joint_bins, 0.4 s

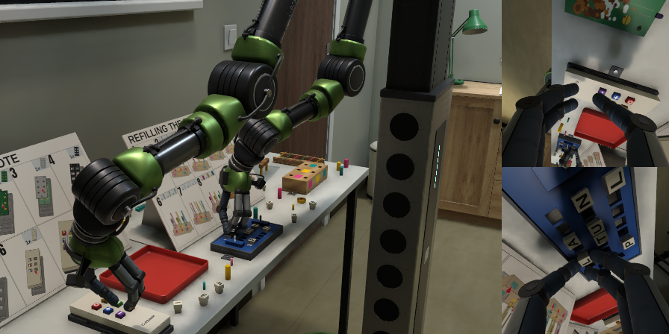R joints -75 12 67 -32 -71 -66, 240 264 40, -7 35 -93, -91 36 21, 7, tips 0 -14 146, 12 14 148, -12 5 146. L joints 82 29 50 34 -85 110, 202 703 92, -11 -32 -94, 97 15 -17, 18, tips 0 18 146, 12 -17 147, -12 -17 147. Torso joints 762. Base. Camera -381 1338 604, 44 -84 -31, -88 -47 1

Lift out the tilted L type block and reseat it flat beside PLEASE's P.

128 128 128 128 128 128 40 128 123 128 128 131 128 128 136 129 128 128 128 128 128 128 37 128 128 128 128 128 128 128 128 128 128 128 128 128
